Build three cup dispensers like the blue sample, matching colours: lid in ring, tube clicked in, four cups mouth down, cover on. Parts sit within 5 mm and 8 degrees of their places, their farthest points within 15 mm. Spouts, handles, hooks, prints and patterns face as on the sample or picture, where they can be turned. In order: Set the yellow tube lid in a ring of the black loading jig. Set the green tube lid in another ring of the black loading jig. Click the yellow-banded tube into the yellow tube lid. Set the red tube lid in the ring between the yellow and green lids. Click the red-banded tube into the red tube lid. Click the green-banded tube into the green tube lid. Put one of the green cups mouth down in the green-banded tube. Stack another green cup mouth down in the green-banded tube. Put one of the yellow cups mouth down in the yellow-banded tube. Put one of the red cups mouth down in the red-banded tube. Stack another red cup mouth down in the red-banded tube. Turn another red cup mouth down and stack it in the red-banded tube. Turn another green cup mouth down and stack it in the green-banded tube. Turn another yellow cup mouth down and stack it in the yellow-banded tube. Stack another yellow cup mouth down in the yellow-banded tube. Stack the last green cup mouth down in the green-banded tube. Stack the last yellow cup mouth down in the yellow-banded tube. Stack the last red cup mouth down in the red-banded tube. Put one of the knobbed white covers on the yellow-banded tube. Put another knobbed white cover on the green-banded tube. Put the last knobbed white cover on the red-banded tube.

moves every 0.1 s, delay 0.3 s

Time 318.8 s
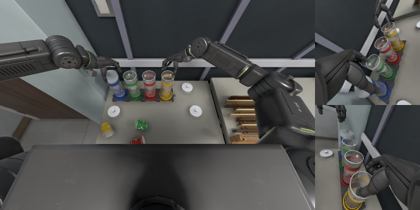C563 R515607358471593476432497573061t512502605i518576605m503576605r489576602l477576591e595569298 L444599335500600500438500421075t513505604i518417605m503417605r490417602l477418589e376537269 E500563

R487504445500503499500 L458540480500508500500
R485510440501500498500 L465546491500510501500
R484514439500500498500 L475551498499511501500
R483518441500503499500e504509492 L485549501500511501500e503508516
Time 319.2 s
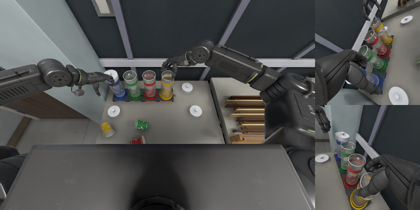C563 R512606346469593480440497580063t512502605i518577605m503577605r489577602l477578591e602568294 L432610327501600500431501427075t513505604i518417605m503417605r490417602l477418589e371546254 E500563

R483522443500507500500e501520489 L493541500500509501500
R482528446499512502500 L498525499
R480532449499516503500 L500511498
R480534456499519505500
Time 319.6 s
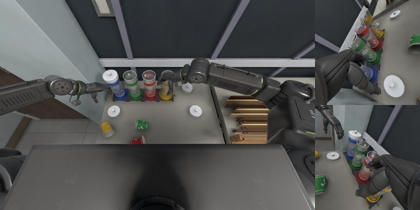C563 R505613323470594482444498583063t512501605i518577605m503577605r489577602l477578591e604572289 L425629326500600499422500437075t513505604i518417605m503417605r490417602l477418589e372549257 E500563

R480534462499520505500
R480533468498521506500
R480532471498521506500 L501499500
R480531474498521507500
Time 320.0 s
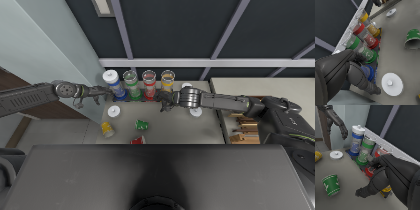C563 R498624310463592487461497592063t512501605i518577605m503577605r489577602l477578591e599588283 L425631326500600500422500438075t513505604i518417605m503417605r490417602l477418589e372550259 E500563

R480530476498521506500
R481532479498521506500e472535470
R483534484498520506500
R487534490499518505500
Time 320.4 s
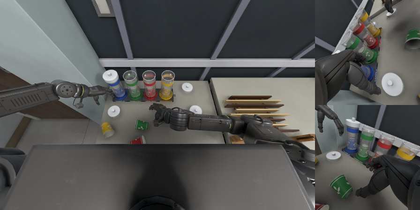C563 R490636300453588496489498599063t512501605i518577605m503577605r489577602l477578591e590604273 L425630326500600500422500438075t513505604i518417605m503417605r490417602l477418589e372550259 E500563

R491531494499514503500 L501499499500501500500
R495521497500509501500
hold
hold
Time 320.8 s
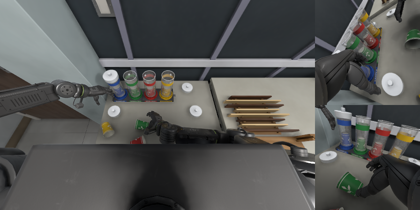C563 R485647297448585504508500600063t512501605i518577605m503577605r489577602l477578591e582613263 L425631327500600500421500438075t513505604i518417605m503417605r490417602l477418589e373550259 E500563

hold
hold
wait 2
L502499500
L503499500
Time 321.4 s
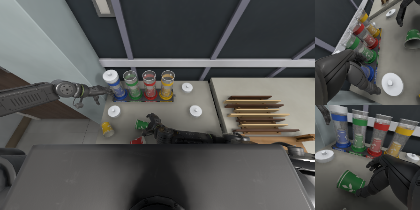C563 R485649297448585506512500599063t512501605i518577605m503577605r489577602l477578591e580615261 L425630326500600500421500439075t513505604i518417605m503417605r490417602l477418589e373550259 E500563

hold
hold
hold
R499510499500500501500
R496521500e495502499
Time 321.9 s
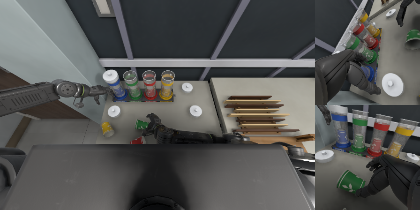C563 R485649297448585506512500599063t512501605i518577605m503577605r489577602l477578591e580615261 L426630327500600500421500439075t513505604i518417605m503417605r490417602l477418589e373550259 E500563

R494530500e492504498
R494532500e491504498
R494532500
R495528500t500502500i499498500m500497500r500497500l500497501
R497520499t500504500i499495500m500495500r500495500l500495501
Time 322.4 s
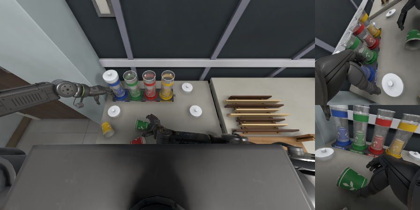C563 R483657297448585506512500599063t512501605i518577605m503577605r489577602l477578591e578616261 L426630327500600500421500439075t513505604i518417605m503417605r490417602l477418589e373550259 E500563

R499510499m500495500r500495500l500495501
R500503499t500504500i500496500m500495500r500495500l500496500
Rt500504500i500496500m500495500r500495500l500499499
Rt500504500i500495500m500495500r500495500l500501499
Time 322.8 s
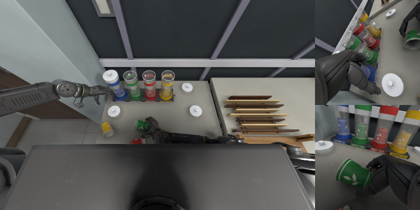C563 R481666298448585506512500599056t513504605i517574605m503573605r489573602l477572593e575617259 L426630327500600500421500439075t513505604i518417605m503417605r490417602l477418589e373550259 E500563

Rt500504500i500495500m500495500r500495500l499502498
Rt500504500i500495500m500495500r500495500
Rt500500499i501500500m501500500r500495500l499501498
Rt500505500i500498500m500500499r500497500l500496499
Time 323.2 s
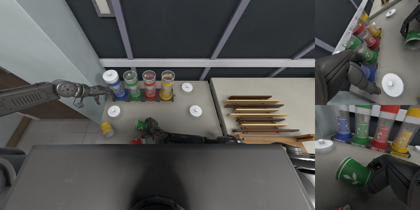C563 R481666298448585506512500599049t513507605i517569605m503568605r489568602l478568593e575617259 L426630327500600500421500439075t513505604i518417605m503417605r490417602l477418589e373550259 E500563

Rt500506500l500495500
Rt500507500i500497500m500498500r500498500l500494500
Rt500505500i500496500m500497500
hold
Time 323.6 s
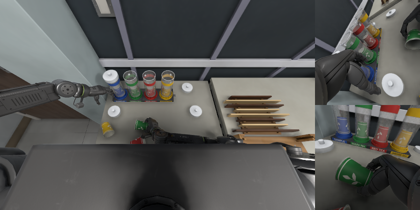C563 R481666298448585506512500599047t513508604i518568606m504567605r489563602l477567591e575617259 L426630327500600500421500439075t513505604i518417605m503417605r490417602l477418589e373550259 E500563

R501498499m500497500
R500489499503497498500t501505500
R500477499507494495500
R498468500511490492500e502495514
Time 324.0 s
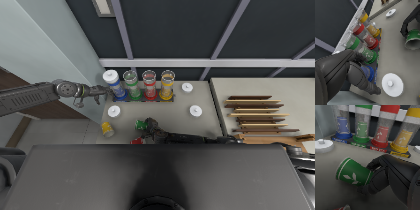C563 R481666298448585506512500599045t512509605i518568606m503566605r489561602l477563591e575617259 L426630327500600500421500439075t513505604i518417605m503417605r490417602l477418589e373550259 E500563

R496465500513488490500e500494518
R493466501514487489500e496494520
R491468501514486488500e493498513
R490469501514486488500t500506499i500496499m500497499r500499500l500499500e491502503
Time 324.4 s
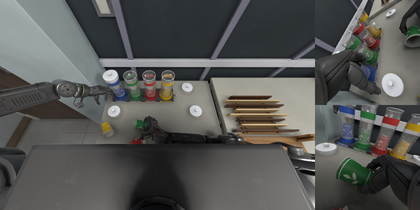C563 R480656298455589512499486599045t513509605i518567606m503566605r489561602l477563591e576616263 L426630327500600500421500439075t513505604i518417605m503417605r490417602l477418589e373550259 E500563

R491470502514487488500e490505495
R491469502514487488500e489506491
R490468504515487488500e488506492
R490467506515487488500e487506493
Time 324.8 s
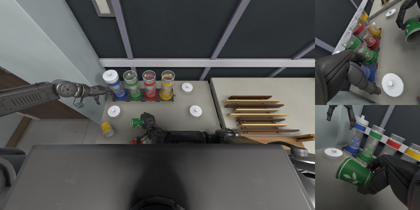C563 R477646299465592519482473595044t513510604i518567605m503565605r489561602l477562591e573616265 L426630327500600500421500439075t513505604i518417605m503417605r490417602l477418589e373550259 E500563

R489466508515487488500e485505496
R489463510514486488500e484504498
R489461513514486489500e482503501
R488457518514486489500e481500511
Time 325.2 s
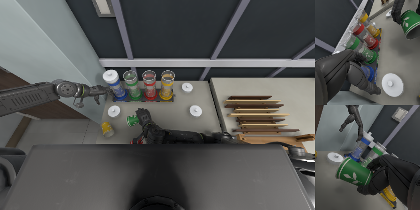C563 R474635302475592531463462585043t513510604i518566605m503565605r489560602l477562591e569618263 L426630327500600500421500439075t513505604i518417605m503417605r490417602l477418589e373550259 E500563

R487455522515486489500
R487452526515485490500
R487453529514485490500 L501499499
R489458530514484490500
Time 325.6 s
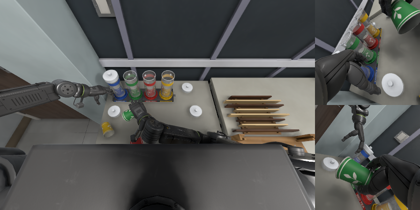C563 R470620308482589542444455569043t513510604i518566605m503565605r489560602l477562591e562618266 L426630327500600500421500439075t513505604i518417605m503417605r490417602l477418589e373550260 E500563

R491463529514484490500
R493469528514485491500
R495473527514485491500
R496477526514485491500
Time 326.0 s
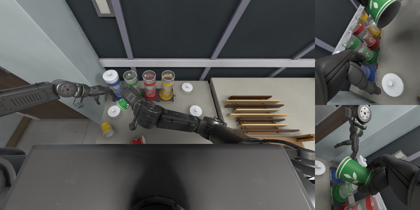C563 R465604320484582555424454546043t513510604i518566605m503565605r489560602l477562591e559610282 L426630327500600500421500439075t513505604i518417605m503417605r490417602l477418589e373550259 E500563

R497480526514484491500e513467532
R497483526515484491500e514466529
R498485526515484491500
R499487526514484492500
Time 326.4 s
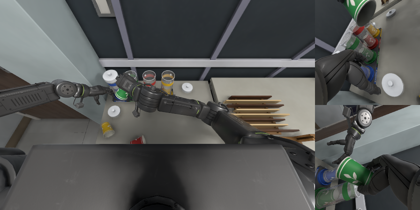C563 R463597329482575564414456526043t513510604i518566605m503565605r489560602l477562591e562600294 L426630326500600500421500439075t513505604i518417605m503417605r490417602l477418589e373550259 E500563

R500487526514484492500
R500488526514484492500
R500488526514485491500
R499489525514485491500
